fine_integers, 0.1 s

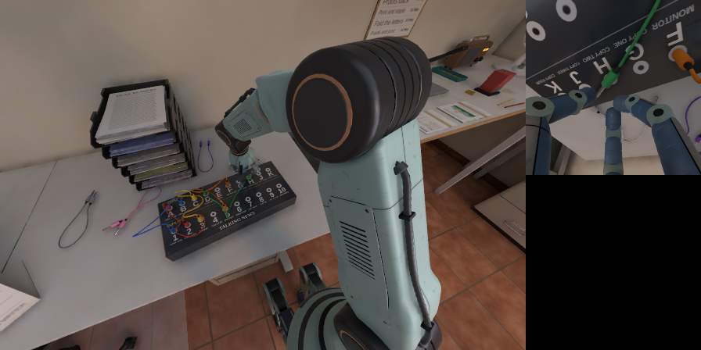R 507 92 853, 22 -13 -97, 75 65 8, 16, tips 0 -30 146, 7 4 147, -8 4 147. Base. Camera 53 184 1394, 58 -21 -79, -34 -94 0
50699,9229,85297,12097,26195,-413,1583,0,-3014,14641,750,427,14686,-777,447,14656,0,0,0

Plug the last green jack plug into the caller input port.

50743,9639,81676,12512,26005,-469,1593,0,-2973,14640,705,417,14674,-733,436,14644,3,13,0
